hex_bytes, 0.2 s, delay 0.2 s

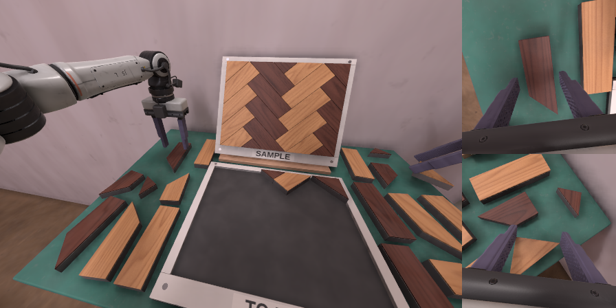R 587 311 366, -31 87 39, 78 0 62, 75. L -206 316 478, 0 100 0, 99 0 -16, 69. Base. Camera 374, 0 60 80, 100 0 0

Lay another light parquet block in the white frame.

86B66E80F7C07FF8757DD800800800800800800760800800800
